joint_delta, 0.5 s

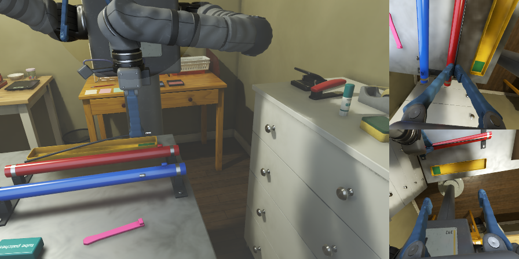R joints 117 34 -77 122 -100 126 -135, 327 -94 318, 0 0 -100, 8 -100 0, 124. L joints 85 17 -80 96 -136 123 -50, 494 6 108, -1 0 -100, -100 -8 1, 2. Camera 1113 66 390, -90 12 -42, 14 99 -2

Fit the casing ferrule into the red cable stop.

L469510485493485461502498
